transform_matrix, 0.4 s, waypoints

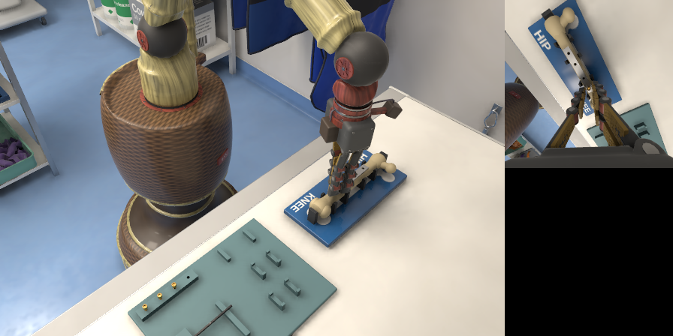R 616 -220 78, 1 0 -100, 72 -69 1, 14. Base. Camera 757 -825 730, -34 61 -72, 88 48 0
matrix: 0.694 0.720 0.006 0.616 0.720 -0.694 -0.004 -0.220 0.001 0.007 -1.000 0.078; gripper: 0.014
base: 0.000 0.000 0.000

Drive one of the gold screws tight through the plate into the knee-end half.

matrix: -0.207 0.978 0.007 0.622 0.978 0.207 0.000 -0.222 -0.002 0.007 -1.000 0.079
